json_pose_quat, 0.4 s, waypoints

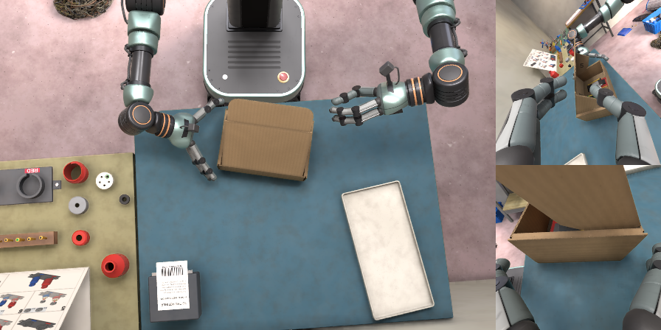R 539 -95 895, 10 83 -55, 99 -12 0, 126, tips 0 -102 126, 12 103 129, -12 102 129. L 506 179 1101, 11 -93 -35, -74 16 -66, 34, tips 0 26 146, 12 -25 147, -12 -25 146. Base. Camera 799 -20 2161, -15 0 -99, 0 100 0
{"right": {"position": [0.539, -0.095, 0.895], "rotation": [0.313, -0.661, -0.583, -0.354], "gripper": 0.126, "thumb": [0.000, -0.102, 0.126], "index": [0.012, 0.103, 0.129], "middle": [-0.012, 0.102, 0.129]}, "left": {"position": [0.506, 0.179, 1.101], "rotation": [0.188, 0.362, -0.736, 0.540], "gripper": 0.034, "thumb": [0.000, 0.026, 0.146], "index": [0.012, -0.025, 0.147], "middle": [-0.012, -0.025, 0.146]}, "base": [0.000, 0.000, 0.000]}

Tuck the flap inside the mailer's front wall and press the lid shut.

{"right": {"position": [0.541, -0.076, 0.894], "thumb": [0.000, -0.102, 0.125], "index": [0.012, 0.102, 0.128], "middle": [-0.012, 0.102, 0.128]}, "left": {"position": [0.506, 0.180, 1.101]}}
